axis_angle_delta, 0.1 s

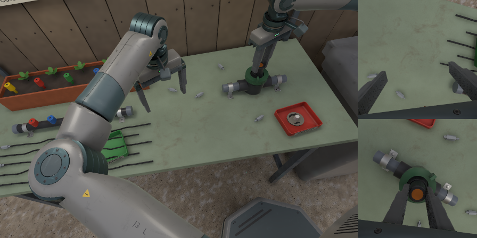R 611 -202 131, 0 0 -100, 0 100 0, 33. L 660 171 158, 0 0 -100, 0 100 0, 128. Base. Camera 250 300 706, 49 -20 -85, -50 -86 -9

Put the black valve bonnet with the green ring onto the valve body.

right position: 0.0 0.0 -0.1; rotation: 0.14 0.99 0.02 0.1; gripper: 7.3
left position: 0.0 0.0 0.0
base: 0.0 0.0 0.0
